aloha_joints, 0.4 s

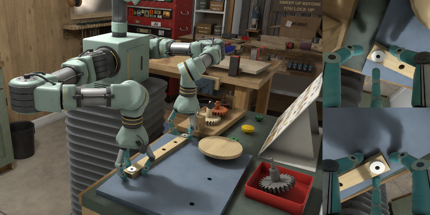R joints 103 89 -103 124 -125 108 -17, 328 -448 34, 1 0 -100, -95 -31 0, 56, tips 0 -36 147, 31 18 147, -31 18 147. L joints 97 -8 -96 91 -114 100 25, 390 -145 49, 0 0 -100, 74 -67 0, 56, tips 0 36 147, 31 -18 147, -31 -18 147. Torso joints 330. Base. Camera 732 -1208 565, -36 86 -35, 92 40 4
[1.695, -0.141, -1.669, 1.584, -1.990, 1.749, 0.435, 0.40, 0.000, 0.036, 0.147, 0.031, -0.018, 0.147, -0.031, -0.018, 0.147, 1.791, 1.548, -1.801, 2.165, -2.184, 1.888, -0.298, 0.39, 0.000, -0.036, 0.147, 0.031, 0.018, 0.147, -0.031, 0.018, 0.147, 0.330, 0.000, 0.000, 0.000]

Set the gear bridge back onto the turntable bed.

[1.669, -0.159, -1.688, 1.559, -2.005, 1.728, 0.439, 0.40, 0.000, 0.036, 0.147, 0.032, -0.018, 0.147, -0.031, -0.018, 0.147, 1.791, 1.548, -1.800, 2.165, -2.184, 1.889, -0.298, 0.39, 0.000, -0.036, 0.147, 0.031, 0.018, 0.147, -0.031, 0.018, 0.147, 0.330, 0.000, 0.000, 0.000]
